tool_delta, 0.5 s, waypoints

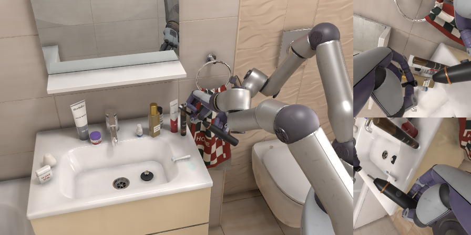R 161 815 1062, -24 26 -93, -59 73 35, 22, tips 17 31 137, 24 70 138, 6 70 138, -13 69 133. L 38 743 1062, -59 80 7, 24 25 -94, 0, tips 14 -40 114, 24 -58 113, 6 -31 81, -11 -28 71. Camera 1735, 0 57 82, 100 1 0

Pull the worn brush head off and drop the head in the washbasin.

R500500500500500500486t503543480i498474489m500486494r500495498 L491499504499501499500t506481485i499518486m500500498r500500500
